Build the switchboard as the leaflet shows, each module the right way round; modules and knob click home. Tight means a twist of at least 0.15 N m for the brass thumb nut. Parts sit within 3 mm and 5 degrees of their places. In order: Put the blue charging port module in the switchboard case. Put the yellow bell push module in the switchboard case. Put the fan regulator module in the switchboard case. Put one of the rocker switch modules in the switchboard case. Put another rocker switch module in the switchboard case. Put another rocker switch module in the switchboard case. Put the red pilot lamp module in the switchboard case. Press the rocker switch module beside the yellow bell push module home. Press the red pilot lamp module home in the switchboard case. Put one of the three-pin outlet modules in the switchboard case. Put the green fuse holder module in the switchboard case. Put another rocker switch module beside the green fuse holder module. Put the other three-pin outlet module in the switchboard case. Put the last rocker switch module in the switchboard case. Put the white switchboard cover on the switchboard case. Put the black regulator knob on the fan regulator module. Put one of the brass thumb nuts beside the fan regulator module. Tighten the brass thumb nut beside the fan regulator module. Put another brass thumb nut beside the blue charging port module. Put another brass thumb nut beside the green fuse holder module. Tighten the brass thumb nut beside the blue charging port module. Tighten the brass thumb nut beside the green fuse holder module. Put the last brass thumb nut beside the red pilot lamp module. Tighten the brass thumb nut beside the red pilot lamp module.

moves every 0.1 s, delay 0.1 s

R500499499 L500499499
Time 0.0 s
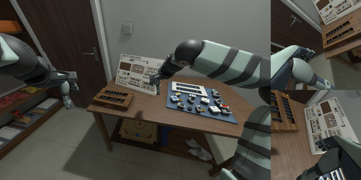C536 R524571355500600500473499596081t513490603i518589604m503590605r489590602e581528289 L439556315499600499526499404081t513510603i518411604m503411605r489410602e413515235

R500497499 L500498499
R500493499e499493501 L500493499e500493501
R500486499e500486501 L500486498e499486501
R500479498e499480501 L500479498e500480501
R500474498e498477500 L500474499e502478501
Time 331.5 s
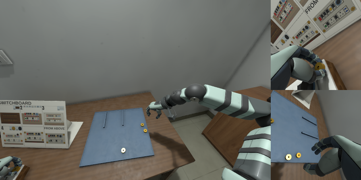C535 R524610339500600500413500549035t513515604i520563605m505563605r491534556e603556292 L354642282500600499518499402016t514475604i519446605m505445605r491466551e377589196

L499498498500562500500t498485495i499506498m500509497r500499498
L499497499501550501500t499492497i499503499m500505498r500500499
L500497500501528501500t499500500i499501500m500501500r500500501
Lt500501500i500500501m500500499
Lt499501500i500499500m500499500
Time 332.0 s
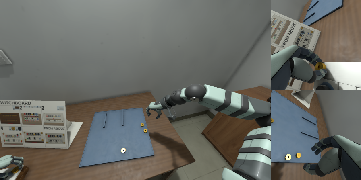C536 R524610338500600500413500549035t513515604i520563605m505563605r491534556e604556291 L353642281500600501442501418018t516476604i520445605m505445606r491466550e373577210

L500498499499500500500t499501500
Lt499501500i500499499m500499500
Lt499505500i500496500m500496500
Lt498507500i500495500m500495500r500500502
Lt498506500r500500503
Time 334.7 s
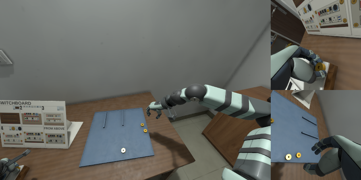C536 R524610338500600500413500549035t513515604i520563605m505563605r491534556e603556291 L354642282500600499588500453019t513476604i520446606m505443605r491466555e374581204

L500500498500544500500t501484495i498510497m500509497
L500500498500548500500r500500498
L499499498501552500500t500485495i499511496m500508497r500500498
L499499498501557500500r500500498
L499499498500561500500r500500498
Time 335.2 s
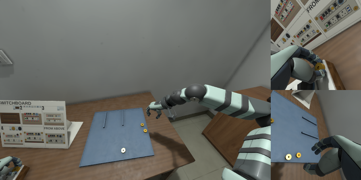C535 R524610339500600500413500549035t513515604i520563605m505563605r491534556e603556292 L354642282500600499523499403016t514475604i520447606m505445605r491466552e377590195

L498499498500562500500r500500498
L498498498501555500500t500490497i498506498m499505498
L499497499501532500500t500498500i499502500m500501500r500500501
Lt500501500i499500500m500499500
Lt499501500i500500499
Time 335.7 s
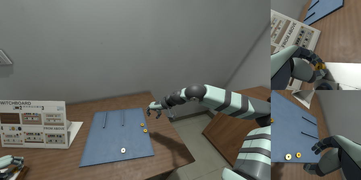C536 R524610338500600500413500549035t513515604i520563605m505563605r491534556e603556291 L353642281500600500442500418018t515475604i520446606m505444605r491466551e373577210

Lt499501500m500499500
Lt499501500i500500499
Lt499504500i500498500m500497500
Lt499506500i500493500m500494499r500500501
Li499493500m500496500r500500502
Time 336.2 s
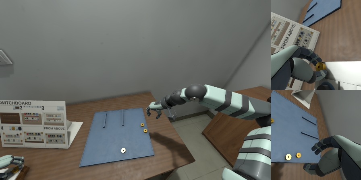C536 R524610338500600500413500549035t513515604i520563605m505563605r491534556e604556292 L353642281500600500442500418023t514478604i521443605m506441606r491466552e373576211

Lt499503500i499496500r500500503
Lm500501500
Li500501500
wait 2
L501500500500476500500
L501501500500451500500
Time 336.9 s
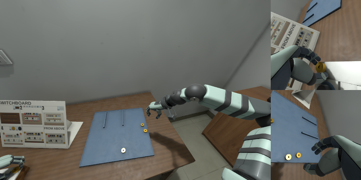C536 R524610338500600500413500549035t513515604i520563605m505563605r491534556e604556291 L353642281500600500445499417031t513482604i520439605m506439605r491466555e373579207

L502500499500439500500
L502499500500439500500t500499500m500501500
L501500502500442500500t500496500m500505500
L501500502501445500500
L501499500501461501500t500496500m500505500
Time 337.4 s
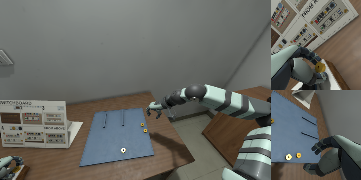C535 R524610339500600500413500549035t513515604i520563605m505563605r491534556e603556292 L354642282500600499545499411028t513480604i520439605m506441605r491466555e377590195

L500499499501481501500t500496500m500505500
Lt500496500m499500500
Lt500497499i500502499m500501499
L500500498499513500500t501491497i499505499m500504498r500500499
L500500499499533500500t501485495i499508498m500508497r500500498
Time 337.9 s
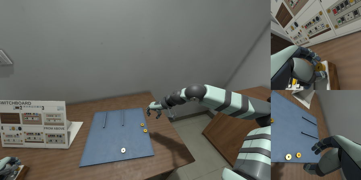C535 R524610339500600500413500549035t513515604i520563605m505563605r491534556e603556292 L354642282499600500565500424023t513477604i520440605m505444605r491466555e376589196

L500499499500548500500t500490497i499505499m500506498
L499499498501556500500t499491498r500500498
L499498498501561500500t499494499m500504499
L499498499500562500500t499499500i500500501m500501500r500500501
L499498499500555500500t499501500i500499500m500500499
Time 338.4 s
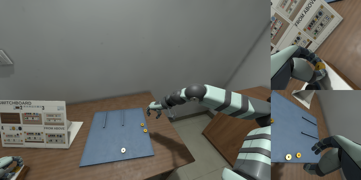C535 R524610339500600500413500549035t513515604i520563605m505563605r491534556e603556292 L353642281500600500478500402018t516475604i519444604m505444605r491466552e374583203

L500497499501532500500t499502500m500499500
L501498499500504500500i500499500
L502500498499472501500t499501500i500499500m500498500
L502500499499450500500t499501500i500498500m500498500
L502499500501440500500
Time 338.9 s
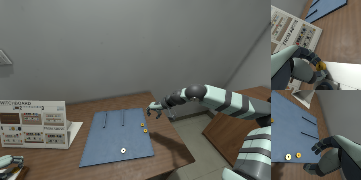C536 R524610338500600500413500549035t513515604i520563605m505563605r491534556e604556291 L353642281500600499467499406022t515477604i519442605m505442605r491466554e375585200

L502499501501439500500t498499501i501500501r500500502
L502499501500441500500t498497500i501502501
L501499501500448500500
L501499501500465501500t499495500i500505500
L500499500501484501500t500501500i500505500
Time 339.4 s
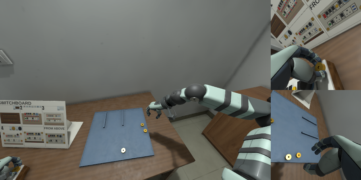C535 R524610339500600500413500549035t513515604i520563605m505563605r491534556e603556292 L354642282500600500561500421022t512477604i520443605m505441605r491466556e376589196

Lt501500500i500505500
L500500499500501500500i500505500
L501500499499517499500t502493499i499502500m500501500r500500499
L500500498499537499500t502487497i499503498m500504499r500500497
L499500498500551500500t501488497m500503499
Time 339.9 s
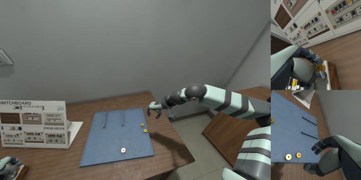C536 R524610339500600500413500549035t513515604i520563605m505563605r491534556e603556292 L354642282500600499554499416020t512477605i520447606m505442605r491466555e377591194

L499499498501557501500t499491497
L498499499501561500500t498491497i499505498m500502499r500500498
L498499499500562500500t497490497i499506499m500504499r500500498
L498497500501552500500t498495499i499504500m500502500r500500499
L499497500501527500500t499500500i500501500m500500501r500500501
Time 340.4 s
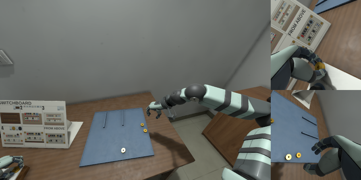C535 R524610339500600500413500549035t513515604i520563605m505563605r491534556e603556292 L353642281500600499455499411017t515474604i520445605m505443604r491466552e373578209

Lt499501500i500500499m500499500
L500498499500501501500t498501500i500499499m500498500
Lt498501500m500498500
Lt499501500i500499500m500498500
L501499500500500500500t499504500i500497500m500496500
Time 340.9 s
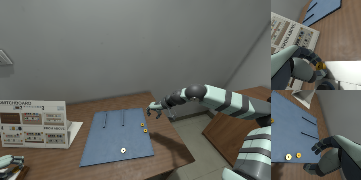C535 R524610339500600500413500549035t513515604i520563605m505563605r491534556e604556292 L353642281500600500442500418021t515476604i520443605m505442605r491466553e373576211

Lt499504500i500496500m500497500
Lt499504500i500498500m500499500
Lt499503500i500499500m500501500r500500501
Li500499500m500501500r500500502
Lt499502500
Lm500499500
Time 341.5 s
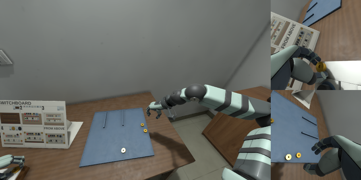C536 R524610338500600500413500549035t513515604i520563605m505563605r491534556e604556292 L353642281500600500442500418030t514482604i520439605m505439605r491466555e373576211

Lt499501500
hold
L501499499500491500500
L501500499500472500500t499501500
L501500499500456500500t499497500i500502500m500502500r500501501
L502499499500450500500t500495500i500504500m500504500
L502499500501458500500
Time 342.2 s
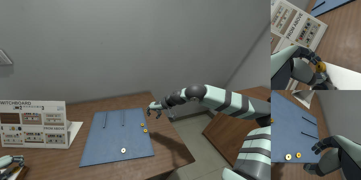C535 R524610338500600500413500549035t513515604i520563605m505563605r491534556e604556292 L353642281500600499483499401029t512481604i520440605m505439605r491466555e376587197

L501499500501478500500t500496500i500504500m500504500
L500499500t500496500i500504500m500504500
Lt500499500i500504500m500504500
L501499499500500500500t500501500i500504500m500504500
Lt500499499i499500500m500500501
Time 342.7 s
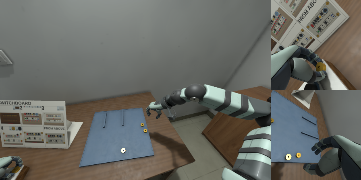C536 R524610339500600500413500549035t513515604i520563605m505563605r491534556e603556292 L353642282500600500512500401020t513479605i521446605m505445605r491467556e377590195

Lt501489497i499504499m500503499r500500499
Lt502478493i498508497m499508496r500500497
Lt503471489i498513496m499513494
Lt503473489i498513495
L500499500i498514495r500500498
Lt502474489m500513494r500500498
L500499500500506500500r500500498
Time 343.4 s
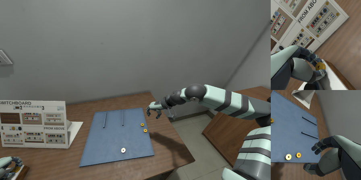C535 R524610339500600500413500549035t513515604i520563605m505563605r491534556e603556292 L353642281500600500512500401016t514475604i520446605m505446605r491467552e377590195

L500499499500519500500r500500498
L500499499500529500500
L500499499500533500500t499474489r500499498
L501499499500534500500
L501498498500534501500t498477491i499513496m500510496r500499498
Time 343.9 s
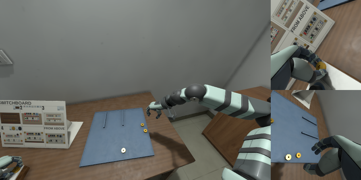C536 R524610339500600500413500549035t513515604i520563605m505563605r491534556e604556292 L353642281500600500471500404016t515475604i519445605m505447605r491466549e374582204

L501498498500527501500t498482494i499510497m500508497
L501498498500515500500t498481493i499511496m500509496r500499498
Lt499479492i498513496m500510495
Lt499476490i498514495m500512494r500499499
Lt499487496i499508498m500507497
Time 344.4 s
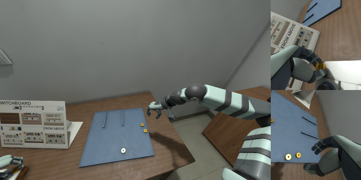C536 R524610338500600500413500549035t513515604i520563605m505563605r491534556e604556291 L353642281500600500442500419016t514474604i520445605m505446605r491465547e373576211

Lt500499500i500501500m500501500r500501501
Lt500501500i500499500m499500500r500501501
Lt500501500m500499500
L501499499t500501500i500499500
Lt500501500m500499500
Lt500504500i500496500m500496500
Lt499506500i500494499m500494499r500501503
Li500495499m501495499r500501505
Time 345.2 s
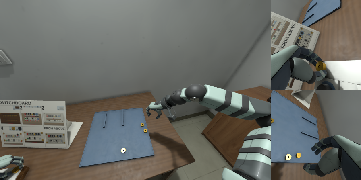C536 R524610338500600500413500549035t513515604i520563605m505563605r491534556e604556292 L353642281500600500442500418024t514478604i520441606m505442606r491465548e373576212

Li500499500m501498500r500500506
Lr500500505
hold
Lt499502500i500501500
hold
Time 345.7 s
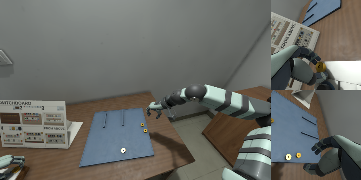C536 R524610338500600500413500549035t513515604i520563605m505563605r491534556e603556292 L353642281500600500442500418030t513481604i520439605m506439605r491466555e373576212

hold
L501500499500478500500t499503501
L501500500500455500500t499501501i500502500m500502500
L502499499501445500500t500496500i500505500m500505500
L502499500501449501500t500494500i500505500m500505500
L501499501501466500500t500494500i500505500m500505500
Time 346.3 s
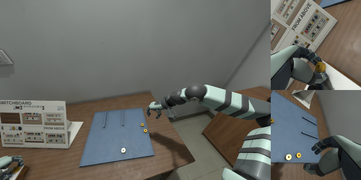C535 R524610339500600500413500549035t513515604i520563605m505563605r491534556e604556292 L353642282500600500507500400025t512480605i520442605m506442605r491466555e377590196

Lt500495500i500505500m500506500
L500499500500498500500t500495500i500505500m500506500
Lt500500499i500505500m500506500
Lt501494498i499503499m500503498
Lt502483495i498507497m499507496r500500499
Lt503473490i498512495m499512494r500500497
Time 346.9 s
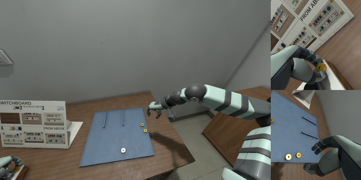C536 R524610339500600500413500549035t513515604i520563605m505563605r491534556e603556292 L353642282500600500519501402018t512478604i520447605m506447605r491466555e377591194

Lt503470489i498514495m499513494
L501499499t504472489
Lm499513494r500500498
Lr500500498
L501499499500502500500r500500498
L501499499500515500500r500499498
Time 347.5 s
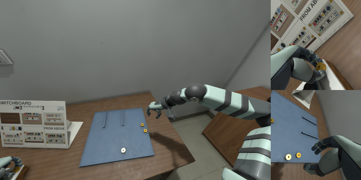C535 R524610339500600500413500549035t513515604i520563605m505563605r491534556e603556292 L353642282500600501518501402016t512475604i520447605m505447605r491466551e377591194

L501499499500528500500
L501499499500536501500t503473489i497515494r500499498
L501499498500537501500t500476491i498514495m500511495r500499498
L501499498500537500500t497482494i498512496m501508497
L501498498500534500500t496481493i498514495m501508496
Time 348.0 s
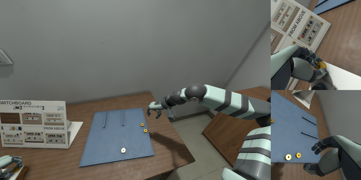C536 R524610339500600500413500549035t513515604i520563605m505563605r491534556e604556292 L353642281500600501460501409015t517474604i521445606m503448605r491465548e374581205

L501498498500522500500t495479491i497515494m501510495r500499499
Lt495476490i497517494m501511494
L502498498500502500500t493475489m501512494
Lt496482493i498514496m501509496
Lt498494498i500505499m500503499
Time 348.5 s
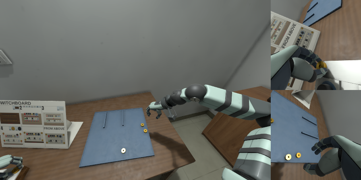C536 R524610338500600500413500549035t513515604i520563605m505563605r491534556e604556291 L353642281500600501442501418015t518474604i520444606m504448605r491464547e373577211

Lt500501500i500500499m499500500
Li500499500m500499500
Lt499501500
Li500499500m500498500
Lt499503500i500498500m500496500
Lt497507500i499494499m500491499r500501503
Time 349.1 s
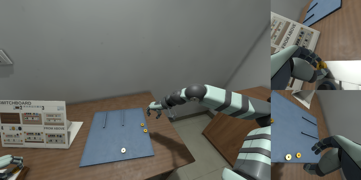C536 R524610338500600500413500549035t513515604i520563605m505563605r491534556e604556292 L353642281500600501442501418020t519477604i520442606m504446605r491464547e373576211

Lt495507500i500495499m501491499r500501504
L501499499t496504500i500498500m501495500r500501504
Lt497501500r500501505
Lt498500500
Lt497501500i500501500m501501500r500501504
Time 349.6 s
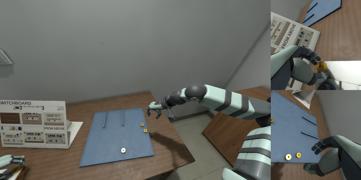C536 R524610339500600500413500549035t513515604i520563605m505563605r491534556e603556292 L353642281500600501442501418031t515482604i520438606m505438605r491465553e373576211

hold
Lt497501500
L501499499500497500500
L501500498499480500500t497501501
L502501498499461501500t498500500i500502500m500501500
L502500498500451500500t500496500i500506500m500505500
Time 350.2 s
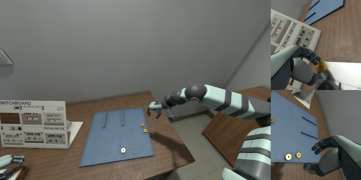C536 R524610338500600500413500549035t513515604i520563605m505563605r491534556e604556291 L353642281500600499459499409031t512482605i520439605m505439605r491466555e374583202

L502499499501453500500t502494500
L501499501501470500500i500506500m500505500
L501499501500488500500t501496500i500506500m500505500
Lt500501500i500506500m500505500
L501499499500500500500i500502500m500505500
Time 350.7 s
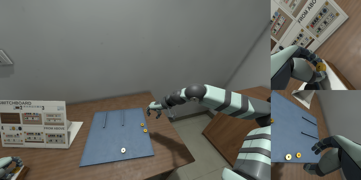C536 R524610339500600500413500549035t513515604i520563605m505563605r491534556e603556292 L353642281500600500512500401020t512478605i520446606m505445605r491466555e377590195

Lt501493498i499503498m500502499
L501500498t502481495i499508497m499505497r500500498
Lt503473491i498513496m499510495
Lt502480494i498511497m499509496r500500497
Lt502481493
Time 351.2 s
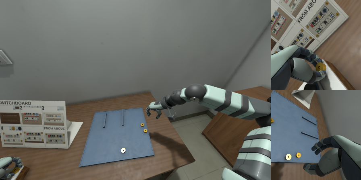C535 R524610339500600500413500549035t513515604i520563605m505563605r491534556e603556292 L354642281500600500512500401016t513476604i521447606m505446605r491466554e377591194

Lt501480493i498511496m500510496r500500498
Li498512496r500500498
L500499499500502500500r500500498
L500499499500513500500t502479492r500500498
L500499499500526501500t502478492r500499498
L500499499500533501500t501476491i498514495m500511495r500499498
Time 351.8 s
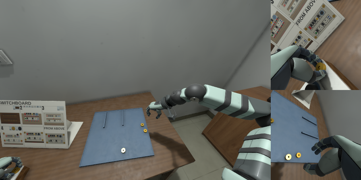C535 R524610339500600500413500549035t513515604i520563605m505563605r491534556e603556292 L353642281500600500493500400016t516476604i520447606m505447605r491466550e376588197

L500499498500534500500t499474490i498516494m500511495r500499498
L500499498500534500500t496474489r500499498
L502499498500531500500i498518493
L503498497500520500500i497519493r500499499
Lt494475489i497519493m500508496
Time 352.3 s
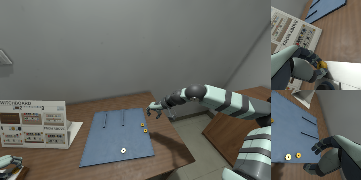C536 R524610338500600500413500549035t513515604i520563605m505563605r491534556e604556291 L353642281500600501444501417015t519475604i521445606m505450604r491464547e373577210

hold
Lt496482493i498515495m500506497
Lt498494498i500505499m500502499
Lt500501500i501500500m500499500
Li501499500
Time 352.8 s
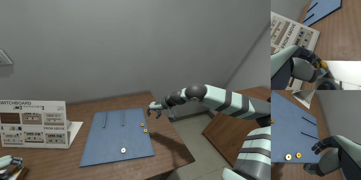C536 R524610338500600500413500549035t513515604i520563605m505563605r491534556e604556292 L353642281500600500443500418017t520476604i520443606m505449604r491464547e373577210

Lt499501500
Li500499500m500498500
Lt499502500i500497500m500496500
Lt497506500i500493499m500491500r500501502
Lt495508500i500495499r500502505
Lt495505500i500498499m500494501r500502506
Lt496501500r500502505
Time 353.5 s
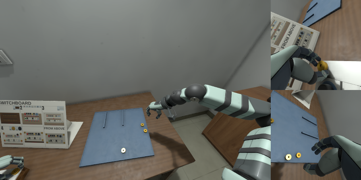C536 R524610339500600500413500549035t513515604i520563605m505563605r491534556e604556292 L353642281500600500443500418031t516482604i520437606m505441604r491465550e373577211

Li500502500r500501504
Lt496500500
Lt496500500
Lt496501501
Lt495501501
hold
L500500499500498500500t495502500
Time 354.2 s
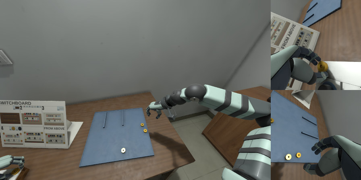C535 R524610339500600500413500549035t513515604i520563605m505563605r491534556e603556292 L353641281500600500443500418029t514481605i520439605m505439605r491467555e373577211

L501501498500482500500
L502502497499465500500t497497500i500502500m500502500
L503501496500456500500t500494500i500506500m500505500
L502500498500458500500t503494500m500505500
L502500500501473500500t503494500i500506500m500505500
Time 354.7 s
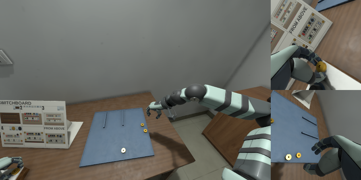C535 R524610339500600500413500549035t513515604i520563605m505563605r491534556e604556292 L354642280500600499495499400021t510477605i520443606m505443605r491467555e377589196

L501500501501489500500t502494500i500502500m500505500
L501500500500498500500t502499500m500505500
Li499499500m500505500
Lt503491498i499505499m500503499
Lt504479493i499510497m500507496r500499499
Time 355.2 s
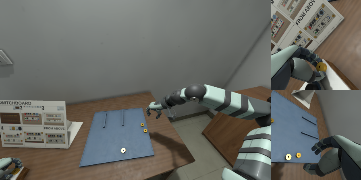C535 R524610339500600500413500549035t513515604i520563605m505563605r491534556e603556292 L354642280500600500505500400019t510478605i520445606m505447606r491467555e377591195

Lt505470488i498514495m500511494r500500497
Lt506468487i498515495m499513494
Lt506470487m499513494r500500498
Lr500500498
Lr500500498
L502500500500502500500r500500498
